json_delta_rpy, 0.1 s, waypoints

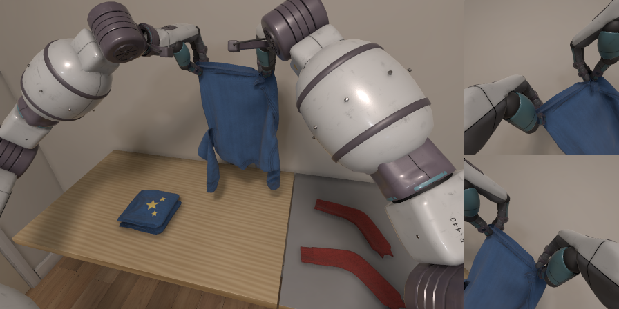R 881 -86 547, 46 21 -86, 79 35 51, 0, tips 19 54 151, 30 68 154, 5 68 155. L 851 90 546, 55 -5 -84, -83 8 -55, 0, tips 20 -52 151, 28 -69 154, 5 -66 152. Camera 226 -302 752, 75 37 -56, 42 -91 -4

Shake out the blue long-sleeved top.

{"right": {"position": {"x": -44.3, "y": -1.6, "z": 0.2}, "rotation": {"roll": 0.7, "pitch": -1.4, "yaw": -0.4}, "thumb": {"thumb_x": 7.5, "thumb_y": 30.0, "thumb_z": -14.9}, "index": {"index_x": -1.4, "index_y": -23.5, "index_z": -11.1}, "middle": {"middle_x": 1.5, "middle_y": -12.9, "middle_z": -6.7}}, "left": {"position": {"x": -43.8, "y": -1.7, "z": 0.5}, "rotation": {"roll": 0.2, "pitch": 3.2, "yaw": -0.2}, "grip": 0.01, "thumb": {"thumb_x": 5.7, "thumb_y": -30.8, "thumb_z": -14.9}, "index": {"index_x": 1.4, "index_y": 24.3, "index_z": -11.3}, "middle": {"middle_x": 0.9, "middle_y": 7.6, "middle_z": -3.9}}}
